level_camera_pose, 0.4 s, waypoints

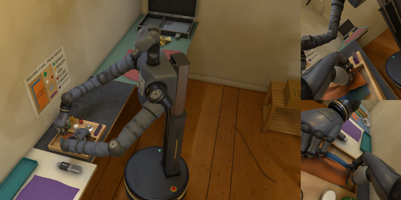R -518 1270 1172, 0 100 0, -35 0 -94, 0, tips 16 41 123, 22 54 126, 4 56 125, -13 49 122, -28 51 109. L -372 1284 1134, 12 90 41, -29 43 -86, 0, tips 16 -38 123, 21 -53 124, 3 -48 126, -12 -47 122, -28 -49 109. Base. Camera 1343, 1 65 76, 100 -1 0
R370818543500600500465500406000t500500500i500500500m500500500r500500500l500500500 L407821533512590541471543414000t500500500i500500500m500500500r500500500l500500500 B500500500

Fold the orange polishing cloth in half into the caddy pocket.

R369822538500600499465499406000t501514495i499489496m500498499r500501500l500501500 L405824529512591540471542414000t501489496i499506498m501504497
